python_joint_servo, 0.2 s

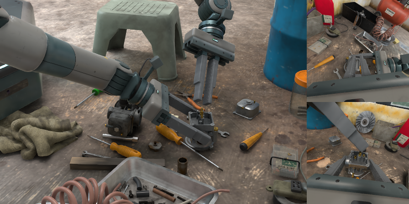R joints 70 -3 -119 64 5 -38 -78, 756 187 45, 73 42 -54, 50 -87 0, 88. L joints 93 32 -143 68 20 35 -81, 751 188 129, 25 -73 -64, -67 -60 44, 16. Torso joints 18. Camera 1064 -588 590, -44 75 -50, 86 51 1
right.servo_j([1.221, -0.059, -2.069, 1.124, 0.081, -0.662, -1.359])
right.gripper.move(0.088)
left.servo_j([1.616, 0.553, -2.491, 1.182, 0.343, 0.620, -1.411])
left.gripper.move(0.016)
torso.move(0.018)

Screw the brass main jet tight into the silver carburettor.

right.servo_j([1.226, -0.056, -2.069, 1.131, 0.086, -0.664, -1.360])
right.gripper.move(0.080)
left.servo_j([1.685, 0.506, -2.568, 1.205, 0.278, 0.587, -1.026])
torso.move(0.016)
